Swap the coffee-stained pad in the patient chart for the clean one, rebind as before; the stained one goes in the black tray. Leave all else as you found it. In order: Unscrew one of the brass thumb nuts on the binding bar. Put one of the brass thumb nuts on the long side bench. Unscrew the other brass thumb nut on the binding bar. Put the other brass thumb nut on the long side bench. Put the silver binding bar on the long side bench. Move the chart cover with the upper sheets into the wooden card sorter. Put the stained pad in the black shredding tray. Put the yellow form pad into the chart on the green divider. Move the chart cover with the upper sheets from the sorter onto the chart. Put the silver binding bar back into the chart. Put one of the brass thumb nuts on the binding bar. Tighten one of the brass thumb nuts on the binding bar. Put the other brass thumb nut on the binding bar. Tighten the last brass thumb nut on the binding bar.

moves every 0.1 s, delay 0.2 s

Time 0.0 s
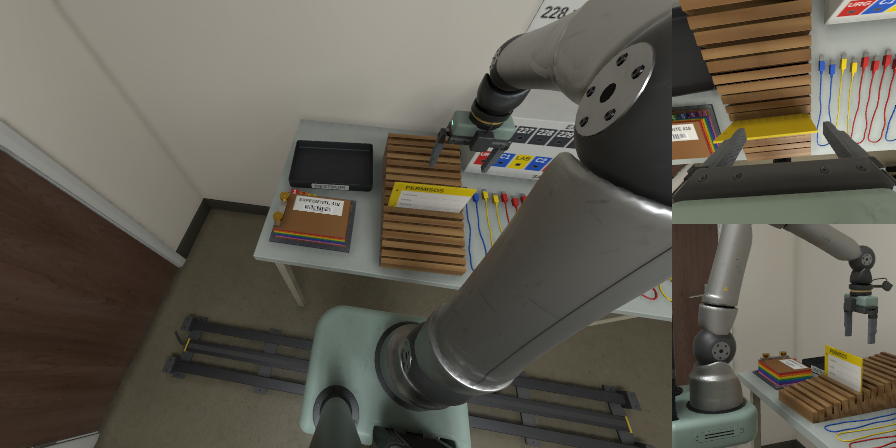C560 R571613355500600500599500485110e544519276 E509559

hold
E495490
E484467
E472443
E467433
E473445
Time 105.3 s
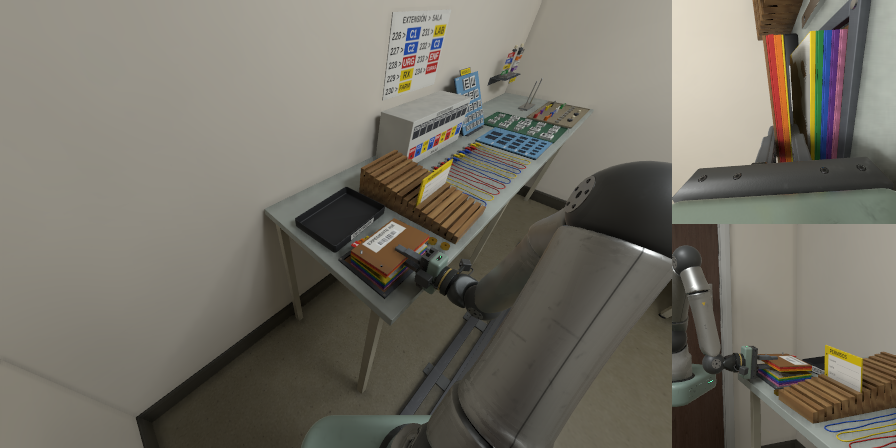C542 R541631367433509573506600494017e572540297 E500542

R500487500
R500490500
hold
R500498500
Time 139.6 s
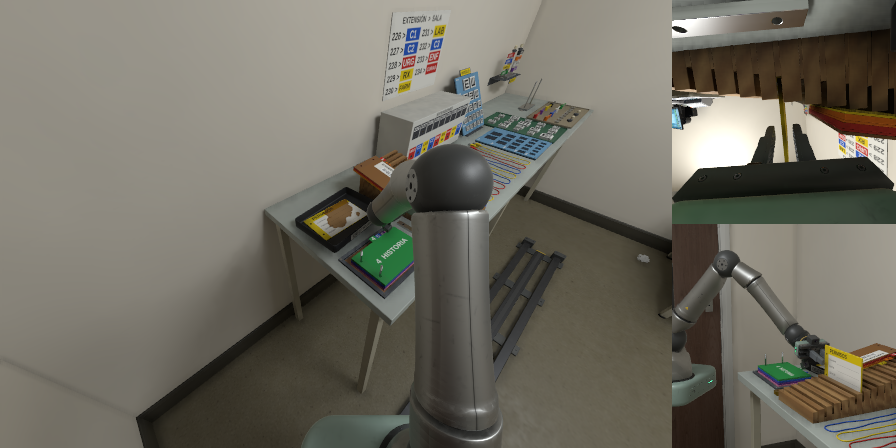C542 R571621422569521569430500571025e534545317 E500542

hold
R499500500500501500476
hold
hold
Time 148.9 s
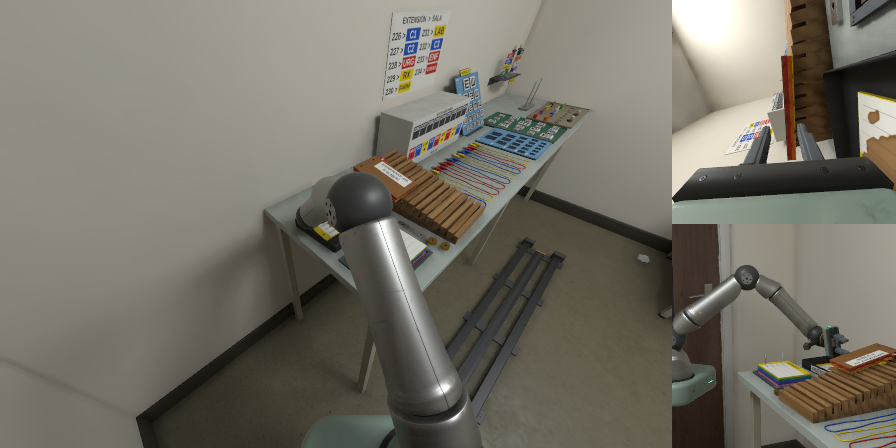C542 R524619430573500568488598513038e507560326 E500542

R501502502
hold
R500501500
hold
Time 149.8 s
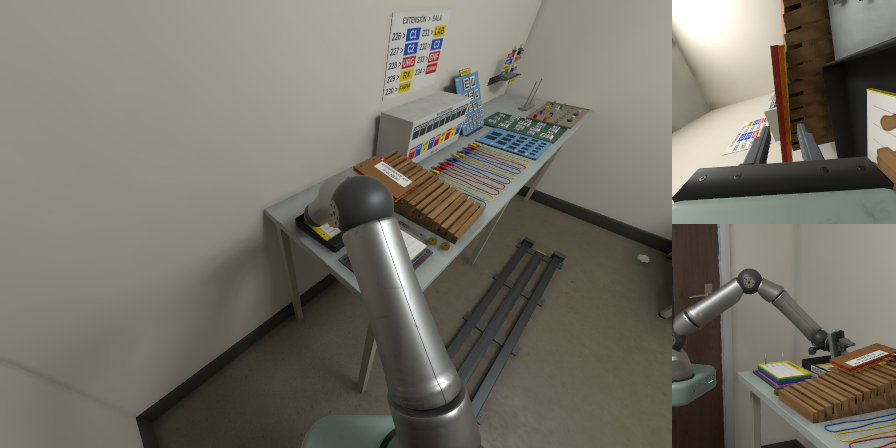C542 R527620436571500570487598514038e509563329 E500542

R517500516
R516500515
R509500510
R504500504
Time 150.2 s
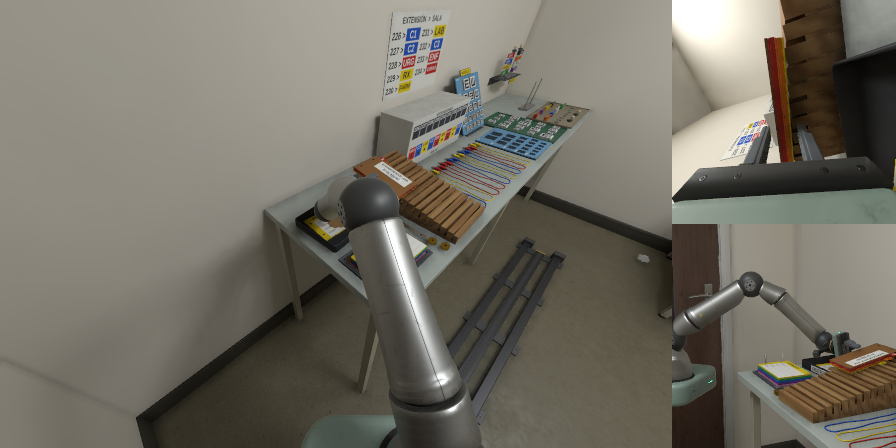C542 R534620442571500570486598515038e512565332 E500542

hold
hold
R500500500500500500462
hold
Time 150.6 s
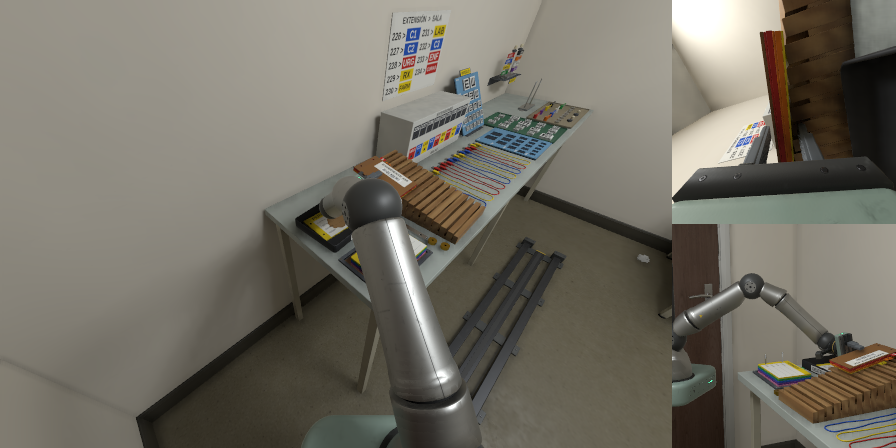C542 R537620445571500571486598515038e513567333 E500542

hold
hold
hold
hold
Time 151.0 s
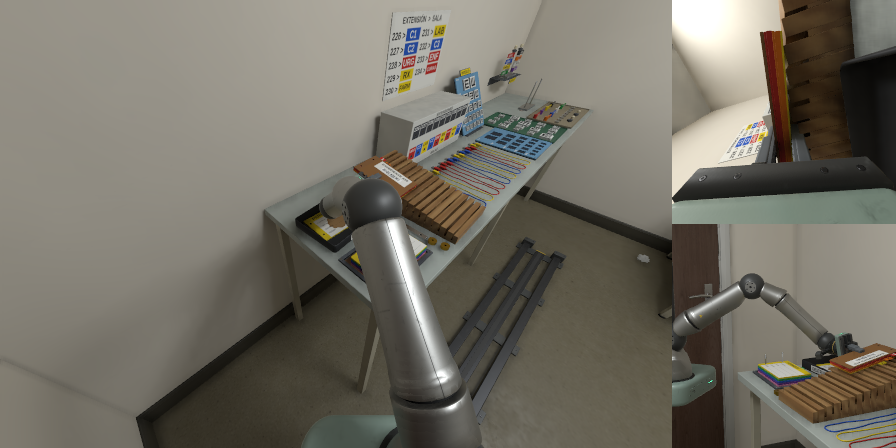C542 R537621445571500571486598515017e513567333 E500542

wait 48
R500494499
R501489498500499500500
R500488496500495499500
R497492495499490498500
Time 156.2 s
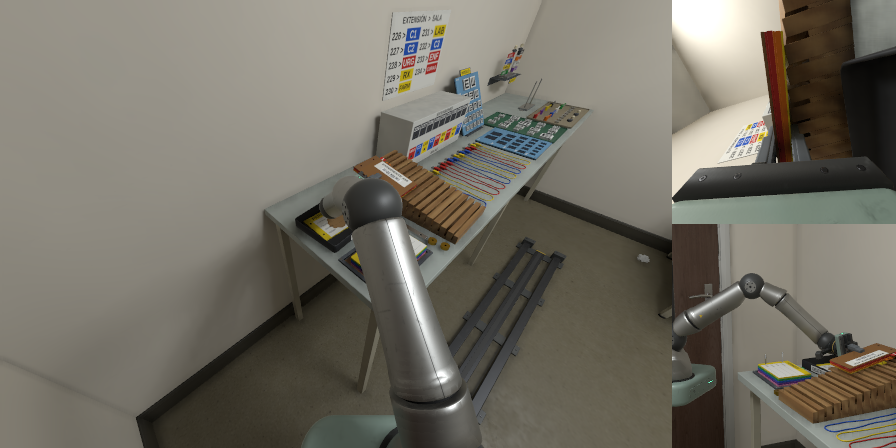C542 R537620445571500571486598514017e514566332 E500542

R495493492498486498500
R494494489498484498500
R493495486499483498500
R492496484499482499500
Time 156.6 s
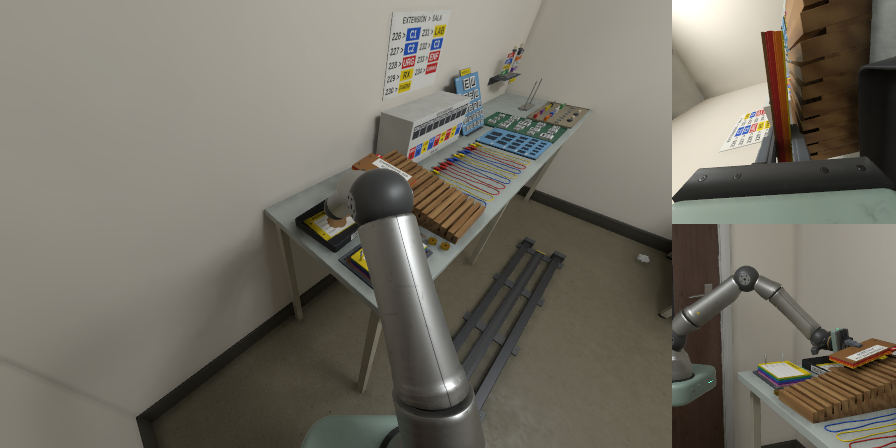C542 R536616442560501580485598510017e516558327 E500542

R493496482499482499500
R492496480500482499500
R492497478500482499500
R493497477500482499500
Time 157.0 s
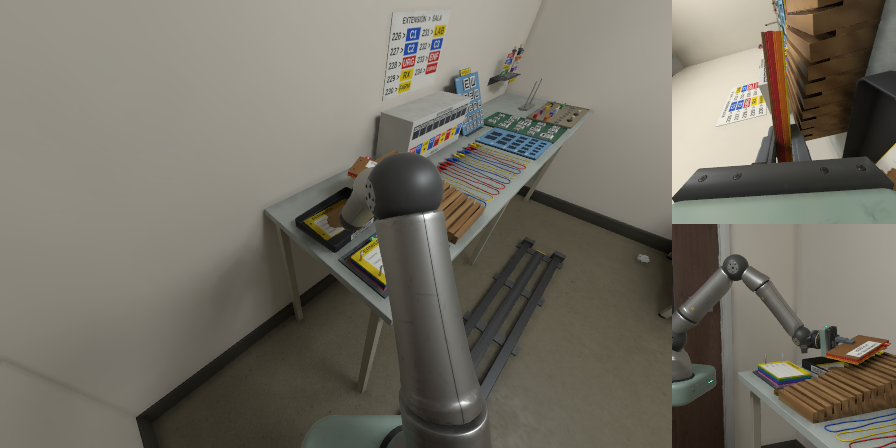C542 R532614435535502594485599504017e522548319 E500542

R493498475501482499500
R494498473501483499500
R495498471501483499500
R496499470501482499500
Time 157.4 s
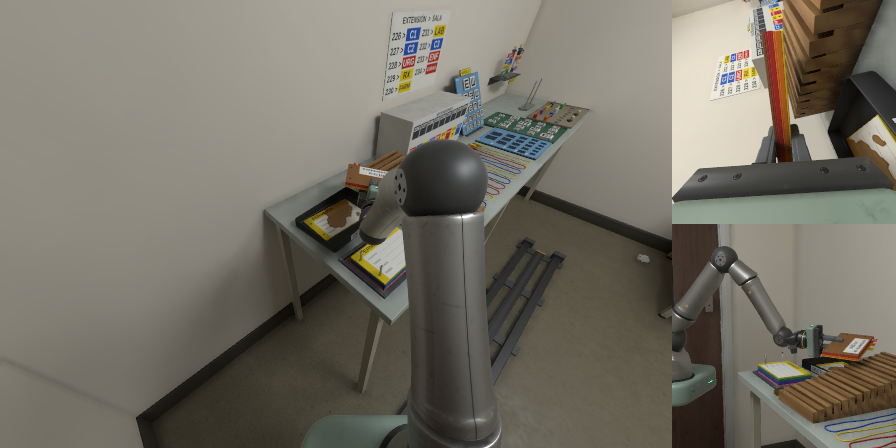C542 R529614426511503599485599499017e529540311 E500542

R497501468501482499500
R499501465501482499500
R502503462502482498500
R505504460502482498500
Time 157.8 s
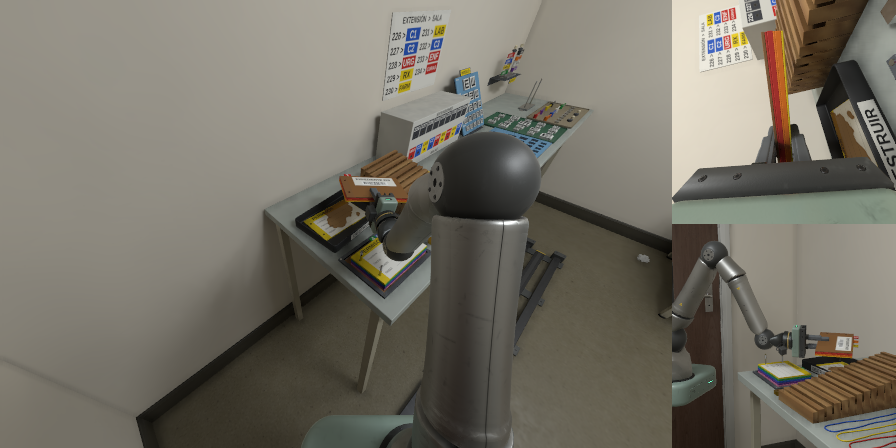C542 R527614413483503599487599495017e537536305 E500542

R508506457501482498500
R513508455502482496500
R518510455502484495500
R522512456502486495500
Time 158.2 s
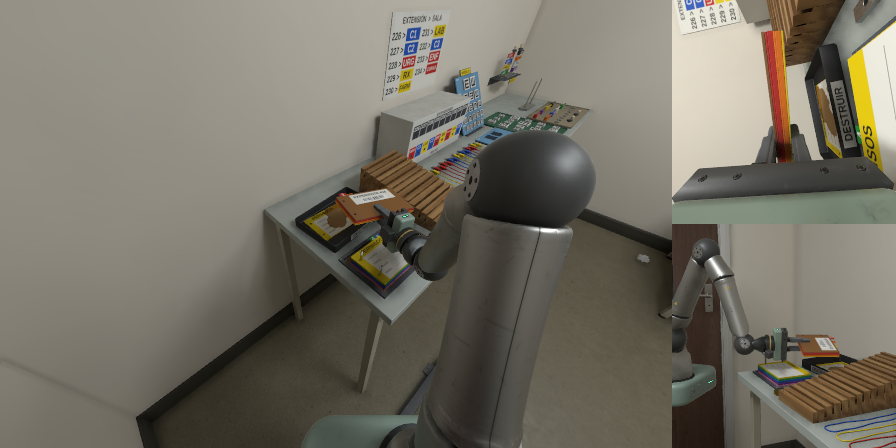C542 R528617392453503588493599492017e544534301 E500542

R523512461502489495500
R523512469502492495500
R515507481502496497500
R507503493
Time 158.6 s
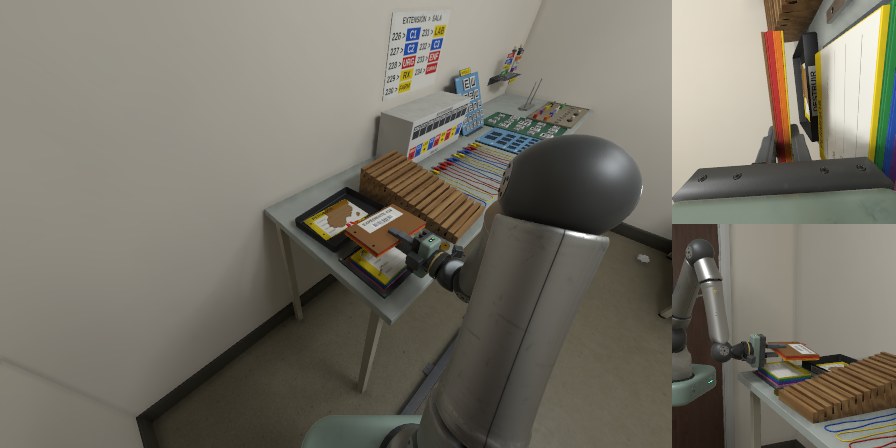C542 R537622372435507576502600493017e553535300 E500542

hold
R502499501501499500500
hold
hold
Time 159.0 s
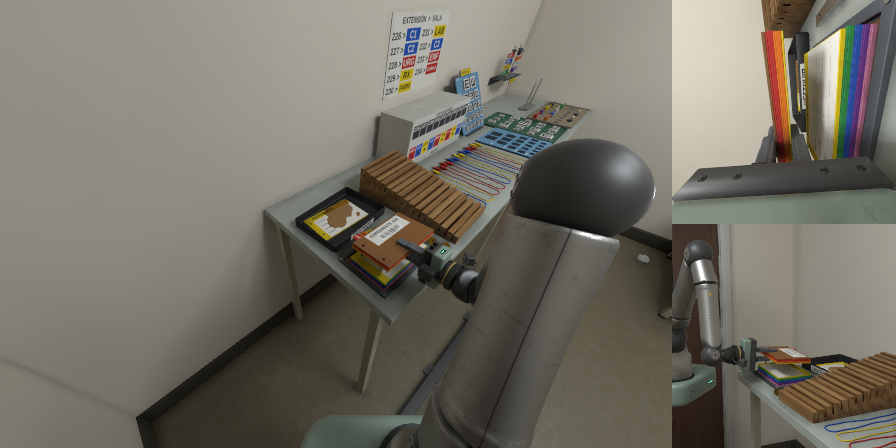C542 R541625367433508573505600494018e556536300 E500542

hold
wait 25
R499500500
R498501500
R497502500
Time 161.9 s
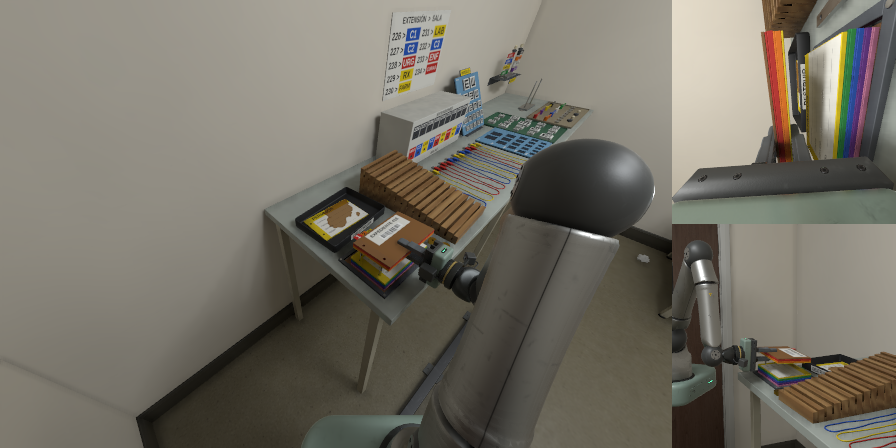C542 R541625367432508573506600494018e556536301 E500542

R497504500501499501500
R499505500
R500504500
hold
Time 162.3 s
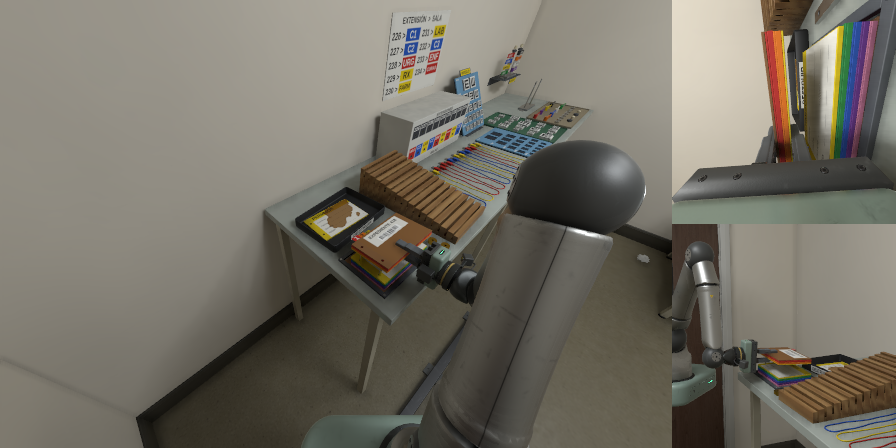C542 R540626367431507572505600495017e557537302 E500542

R500501500
hold
hold
hold
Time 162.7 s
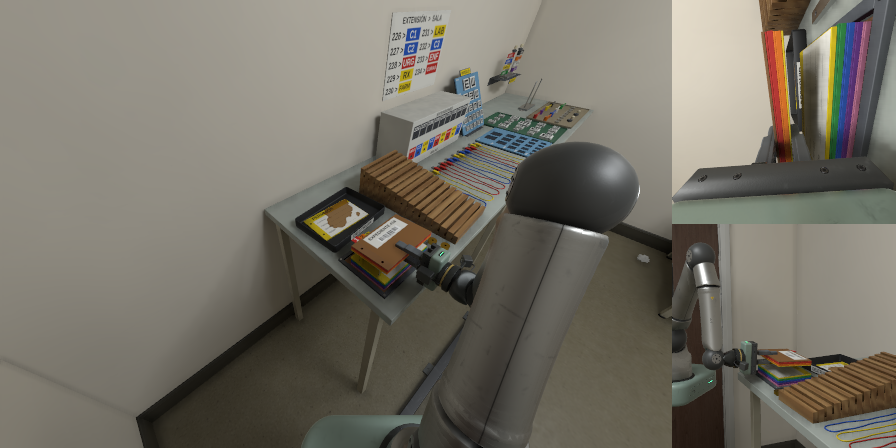C542 R540627367431507572505600495018e557538303 E500542

hold
R500503500
R500507500
R500509500
R500510500
R500507500498500498500
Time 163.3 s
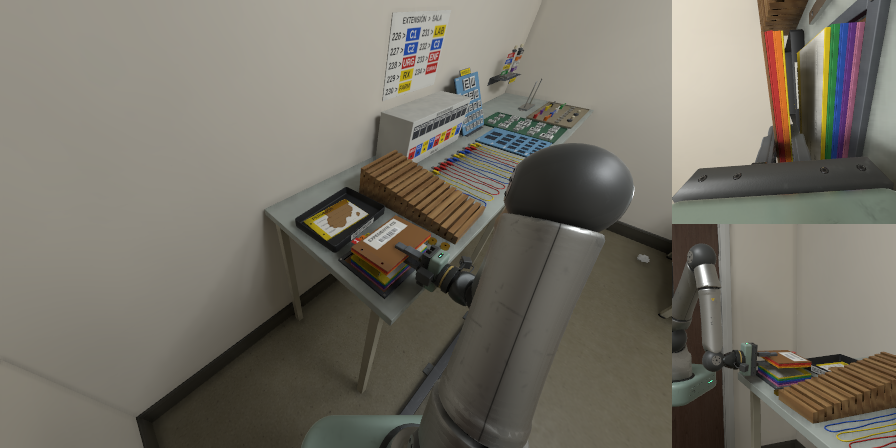C542 R540629367431507572505600495018e558539305 E500542

R500504500497500497500
R499501500498501498500
R500501500498500499500
R500500500499500499500
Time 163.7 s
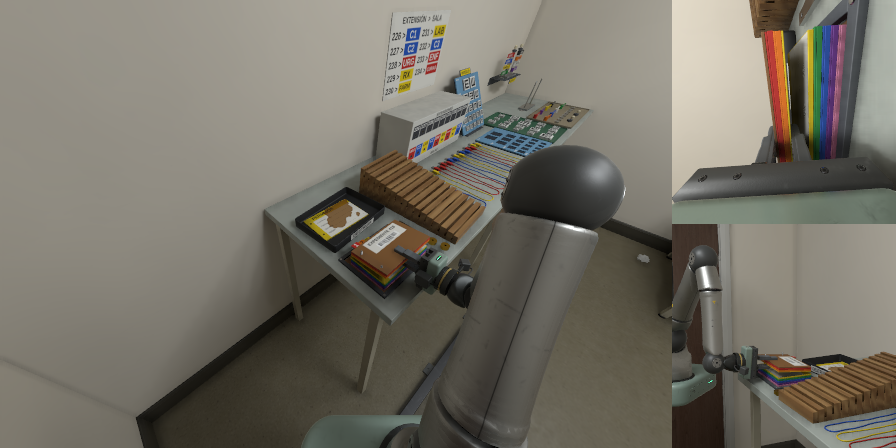C542 R540632367431511572508599492017e558540306 E500542

hold
R500499500501500500500
hold
hold
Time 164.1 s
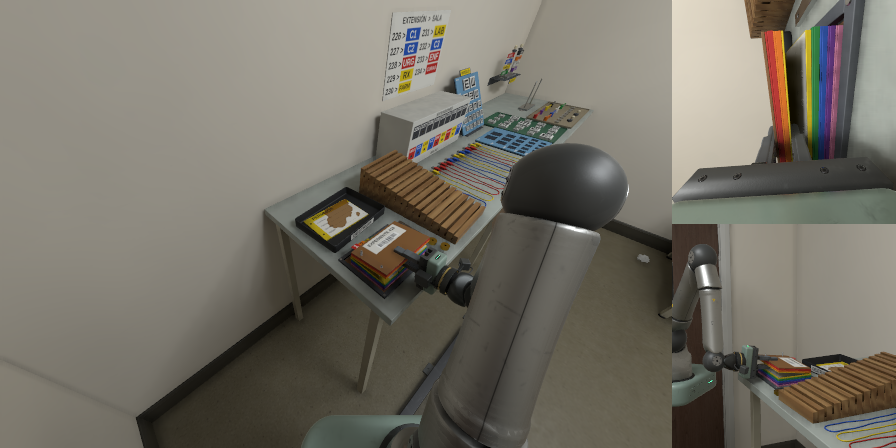C542 R540633367432514572509599490017e557539305 E500542

hold
hold
R499497500501500500511
R499495500
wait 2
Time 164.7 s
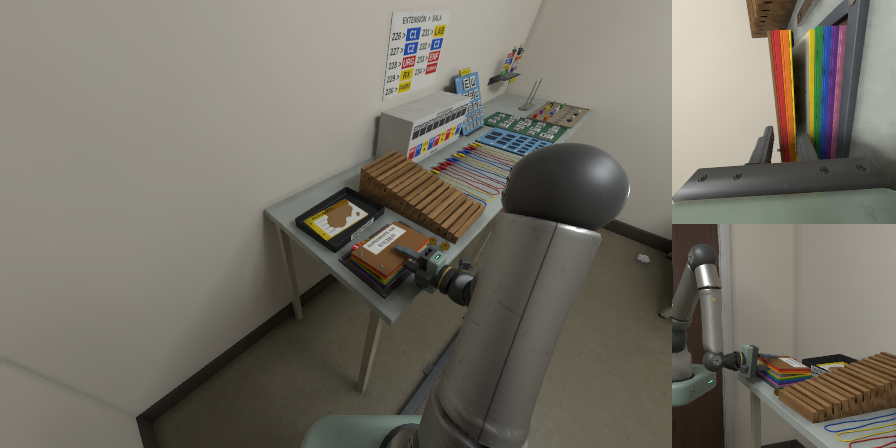C542 R540632367432513572509599490028e557539305 E500542

R503500497
R507500493499501500500
R510500490
R511500489500501499500
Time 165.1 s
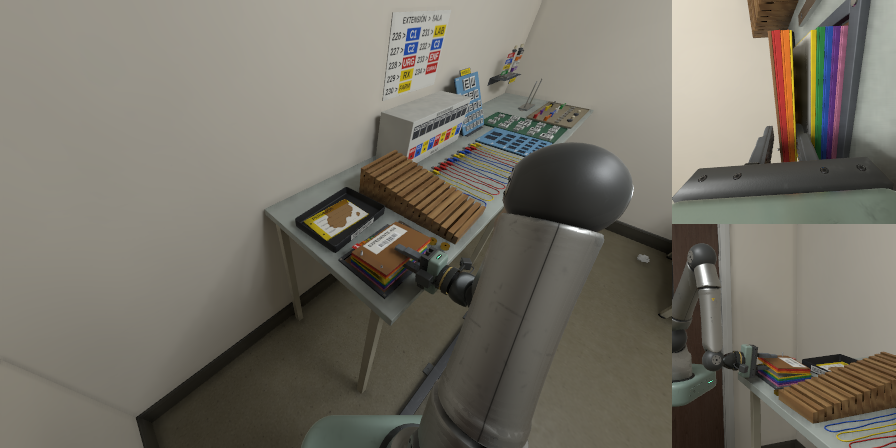C542 R540632367432513572509599491029e557539304 E500542

R512501488499501498500
R511500488
R510501488498500498500
R511501489497500498500
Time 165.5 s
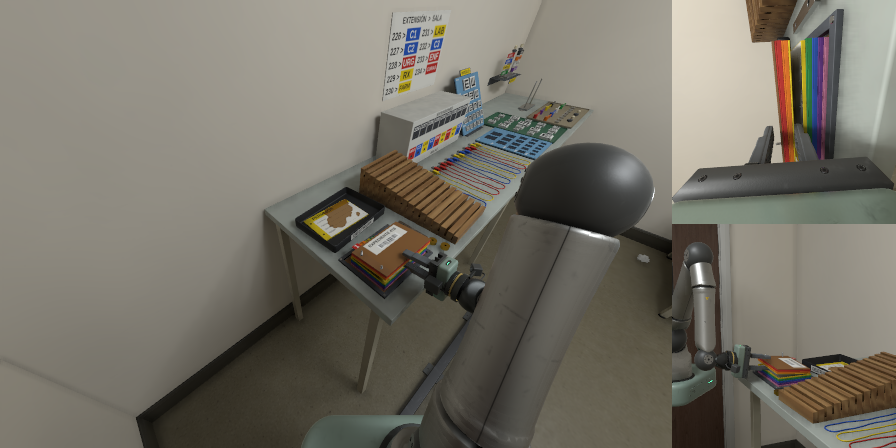C542 R545632361433516573511599489029e559538302 E500542

R508500492498500498500
R505501495
hold
R501501499499500500500
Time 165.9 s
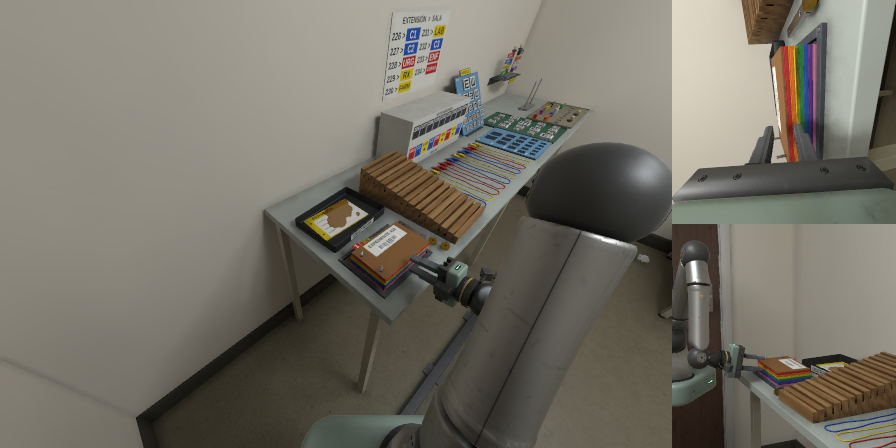C542 R549632357434520572514598486029e560536299 E500542

hold
hold
R504501505502500501472
R509503511503500502500
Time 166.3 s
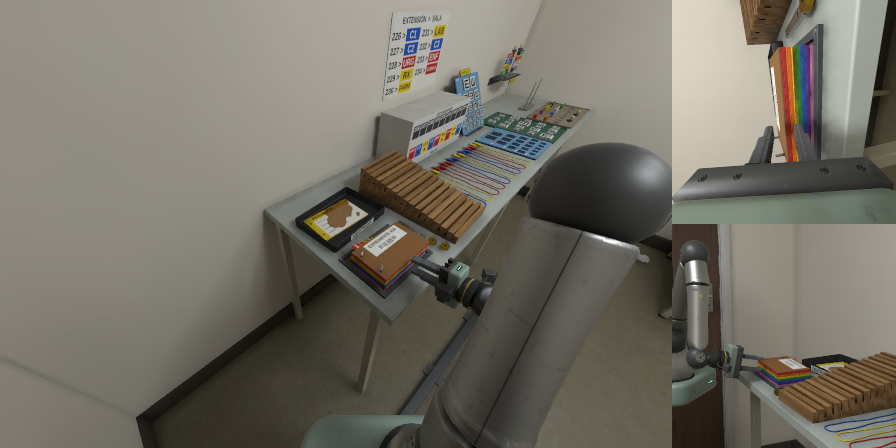C542 R550633357434520572514598485029e560536299 E500542

R515506516504500504500
R519507519505500505500
R520508521506500505500e517525525
R518507520506500505500
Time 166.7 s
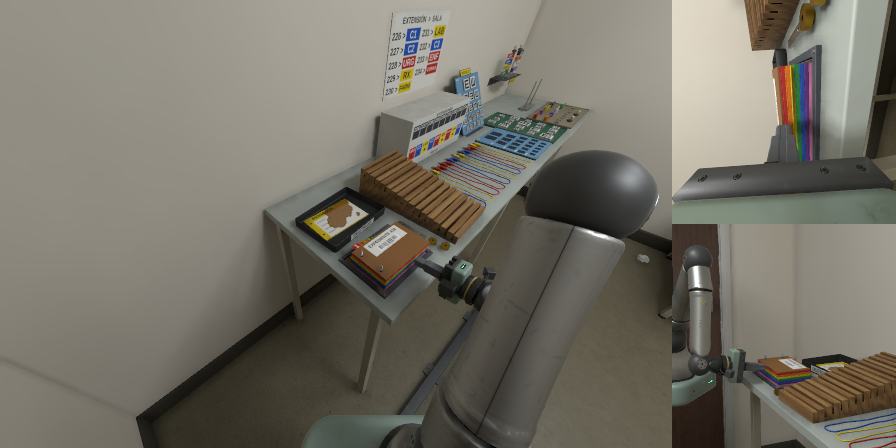C542 R555634362433514573509599490000e564540304 E500542

R512506516504500504500
R505503511502500502500
R499501508
R496500506
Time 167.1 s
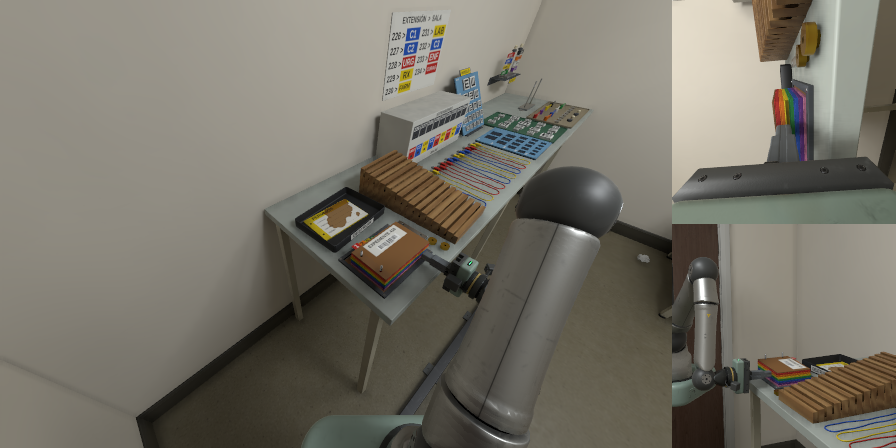C542 R561637369432505573503600497000e571550313 E500542

R496500504
R497500502
hold
hold
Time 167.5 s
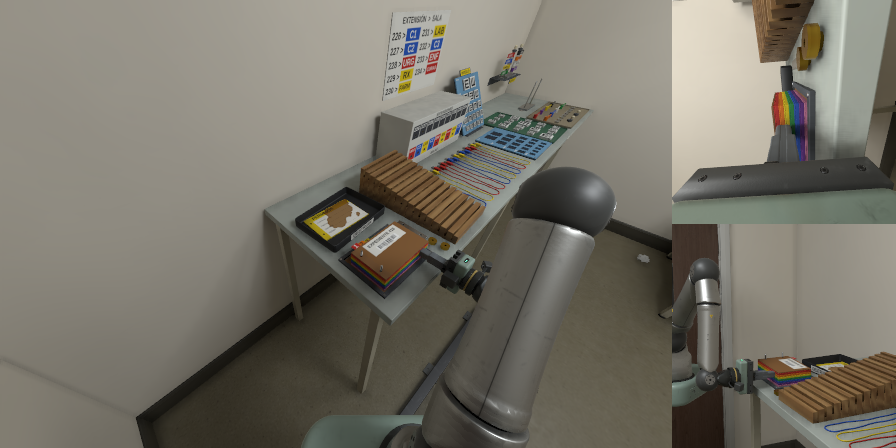C542 R560637372432504573503600497000e571551314 E500542

R503499497
R507499493500501499500
R509499494501504493500
R509498498501506487500
R508497500501507484500
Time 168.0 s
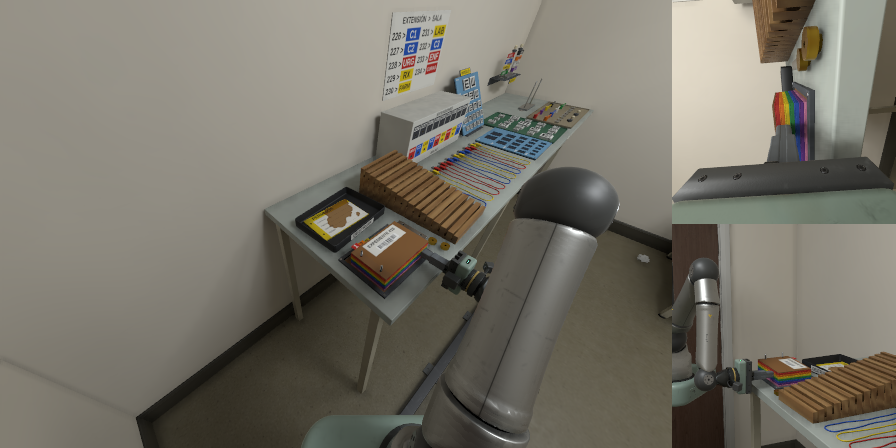C542 R561637371432504574503600497000e571550313 E500542

R506497502500507483500
R505497503500507483500
R505496503500507483500
R505495503499507482500
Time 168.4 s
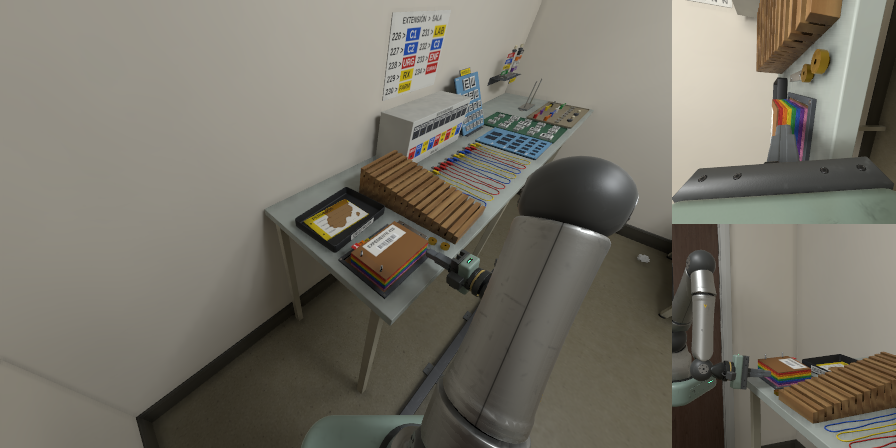C542 R565636370443518580526597497000e565543307 E500542

R503495504499506482500
R502495505499505483500
R502494504499505483500
R502493504498505482500
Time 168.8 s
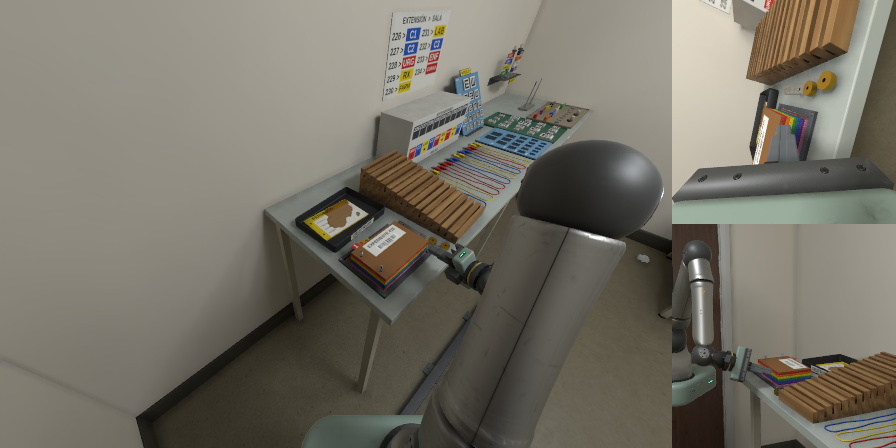C542 R567634372458532585550586493000e557535299 E500542

R501493505498504482538
R500493506498504482500
R500493506497504482500
R499492506497503482500
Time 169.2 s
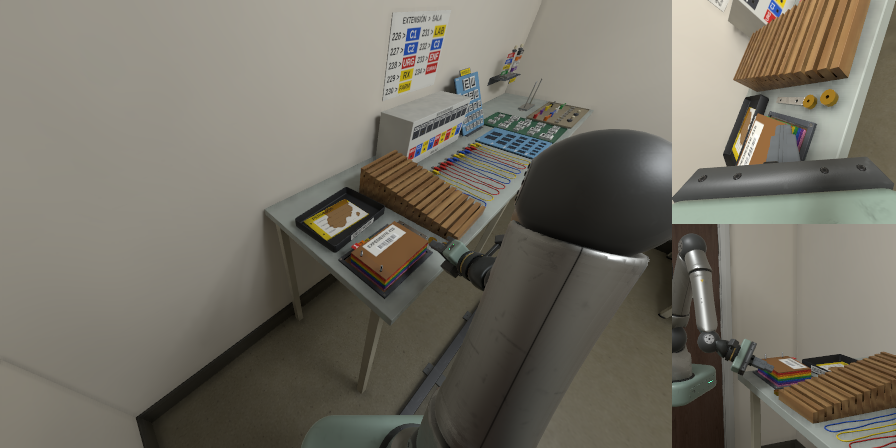C542 R568631374474543587571569487013e548529290 E500542

R498492507496502483500
R497492507496502483500
R498492508496502482500
R497492509495501482500
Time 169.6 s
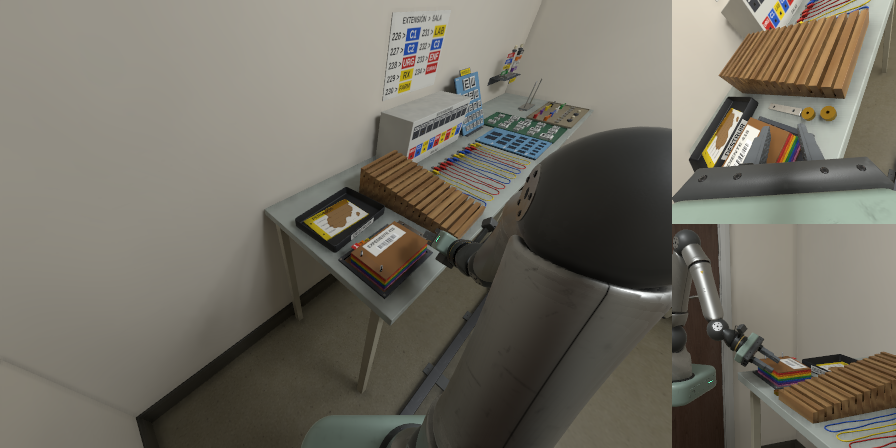C542 R567628377491552585586546480038e542526281 E500542

R496492510494500483500
R496492510494499483500
R496493510493498483500
R495494511492496484500
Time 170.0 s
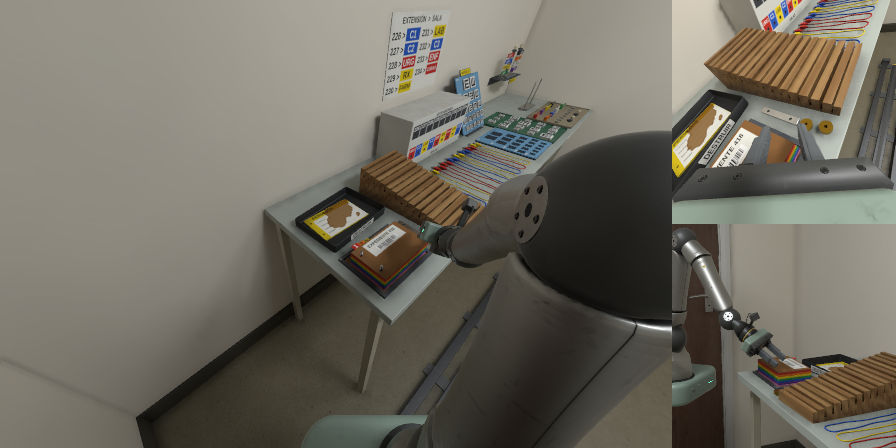C542 R566624381508558581595520477038e538524276 E500542

R495495512492495485500
R495496512491495487500
R494497512490494488500
R496499512489493489500
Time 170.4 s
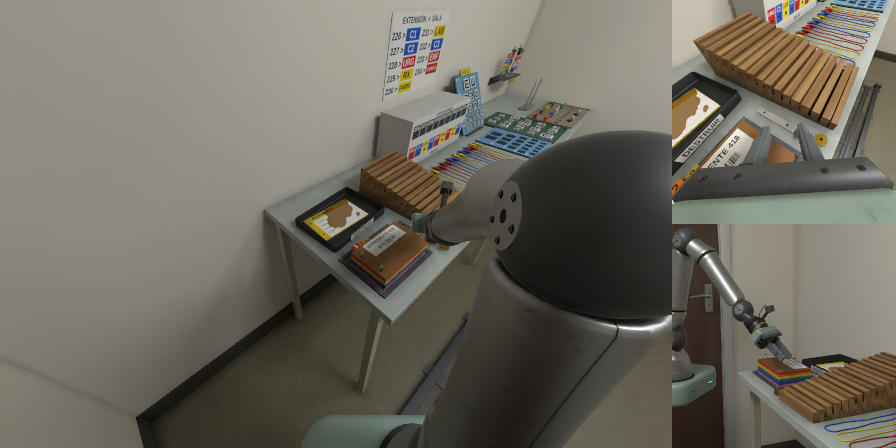C542 R564622386519564574598493481038e534525277 E500542

R496501512489492491500
R497503512488491493500
R497504512488491494500
R497505511488491495500
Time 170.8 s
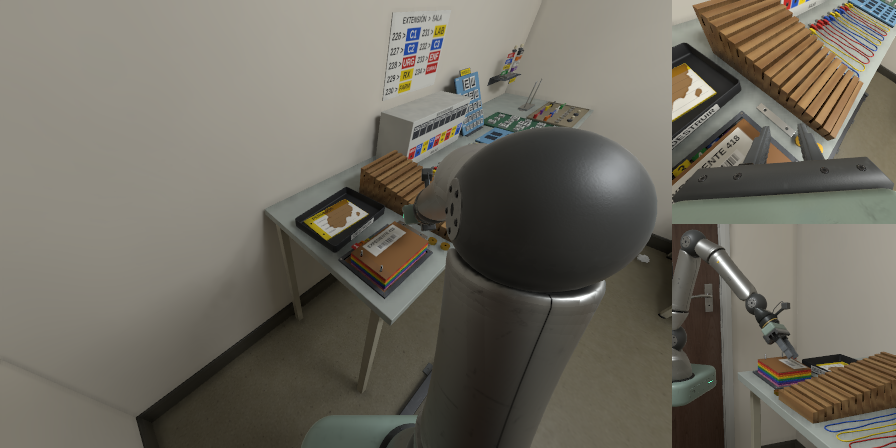C542 R562621390522572566597477492038e529526282 E500542

R497506510488490497500
R499508509488490499500
R499509508488490499500
R499509507488490500500
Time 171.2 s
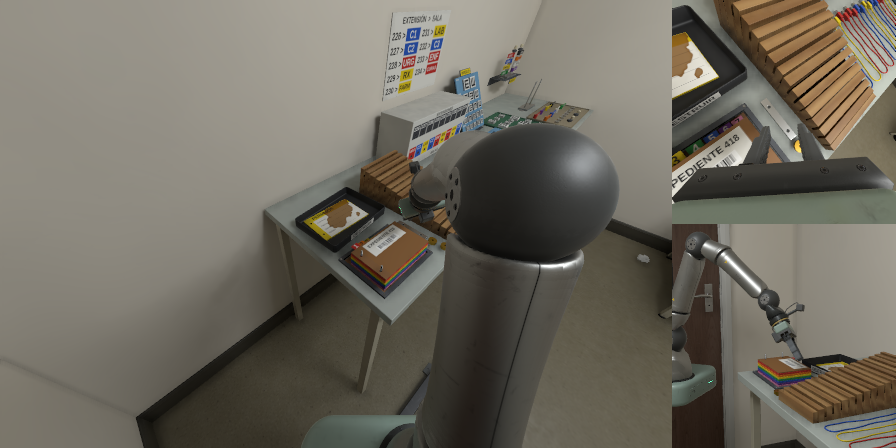C542 R560623396519583553594469514038e533528289 E500542

R500509507488491501500
R502510506488491501500
R501511506487490501500
R502511506488490501500
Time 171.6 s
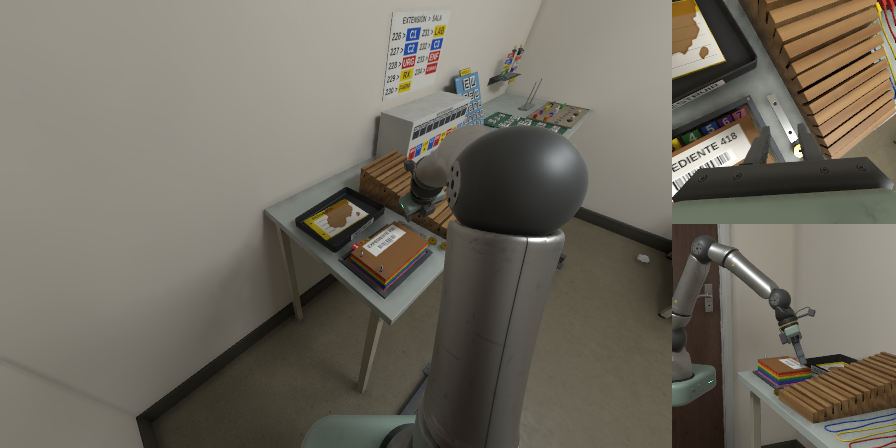C542 R560627399513590541591473531038e537532298 E500542

R502511505488490501500
R503511504488491502500
R503512505488491502500
R504512504488491502500
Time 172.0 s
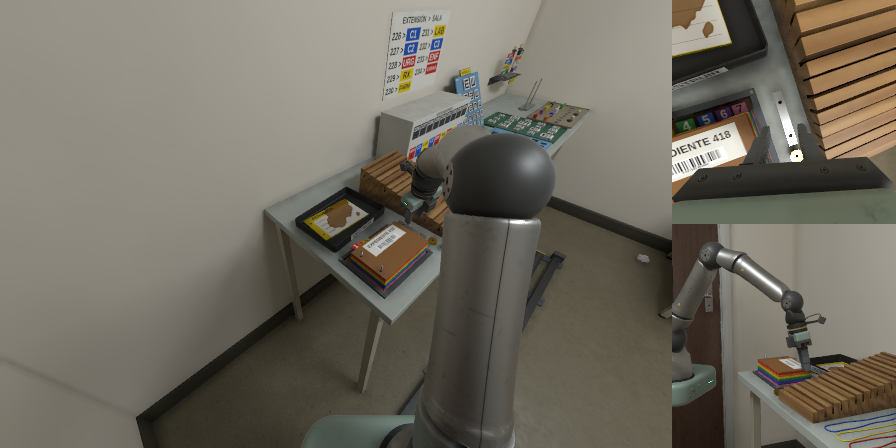C542 R561632402506597522584483551038e541538308 E500542

R503511504489491502500
R503508502492493501500
R502504501496496500500
hold
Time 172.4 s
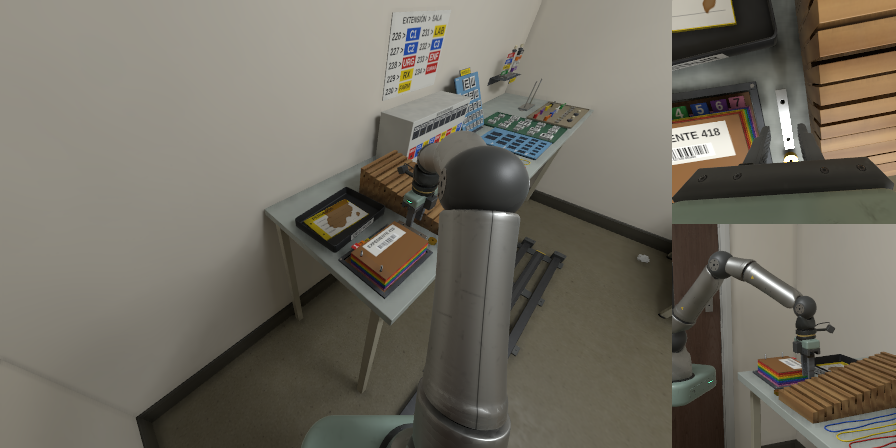C542 R562637404501600504576497565038e545546318 E500542

hold
R500500500
hold
R500501501
R500506501499500500500
R500513500
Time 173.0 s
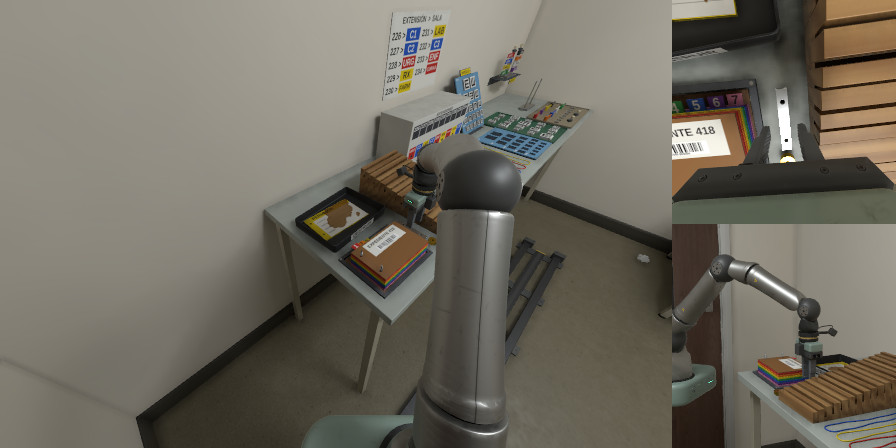C542 R563639404500600501574499567038e545548320 E500542

R500518500
R500519500
R500514501
R500506500
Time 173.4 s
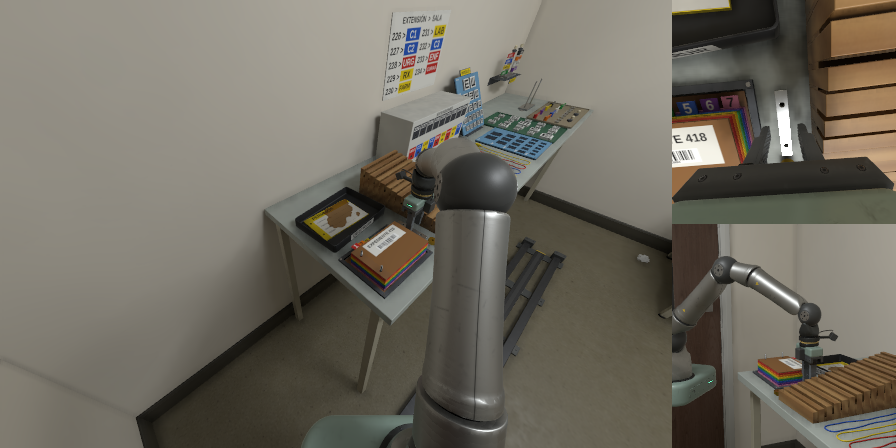C542 R563642404500600500574500567038e546550322 E500542

R500502500
hold
R500500500500499500462
R500500500
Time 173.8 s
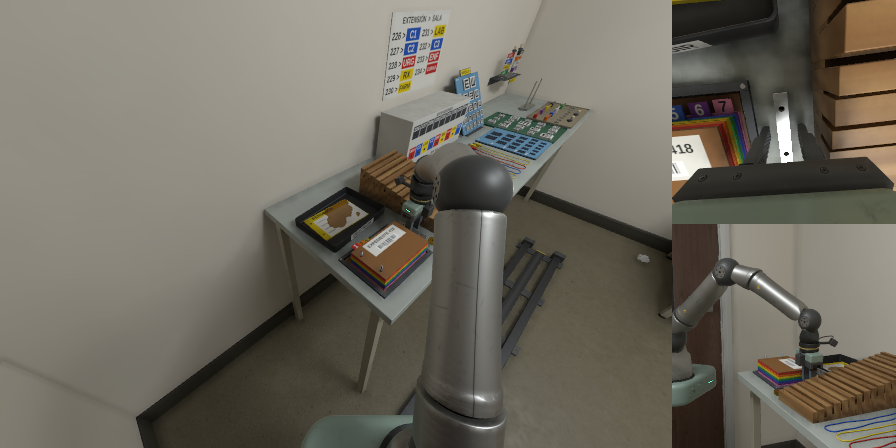C542 R563647404500600500574500567038e546551323 E500542

hold
hold
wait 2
R500494500
R500488500
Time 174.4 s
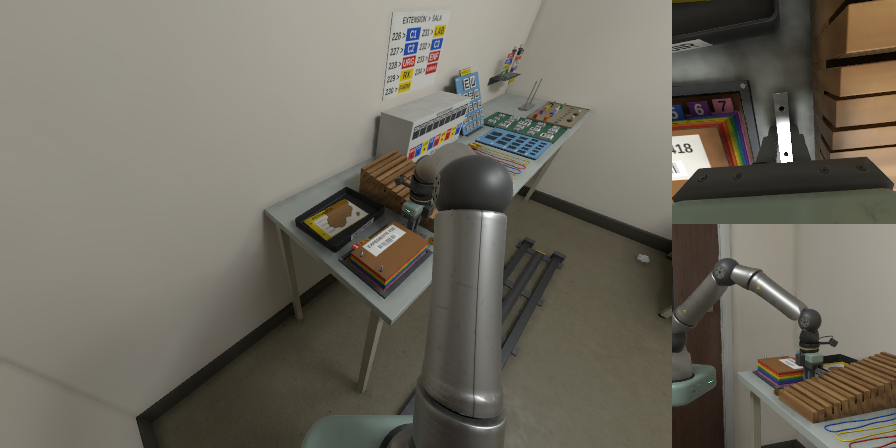C542 R563647404500600500573500568017e546551323 E500542

R499480498
R496473495
R489467487
R481465478
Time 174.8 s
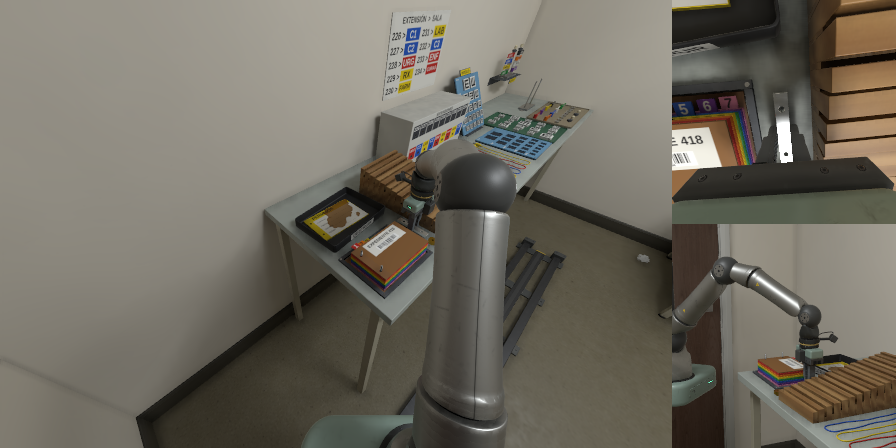C542 R563642404500600500573500568017e546550322 E500542

R474470470
R471478464
R469486461
R467491460
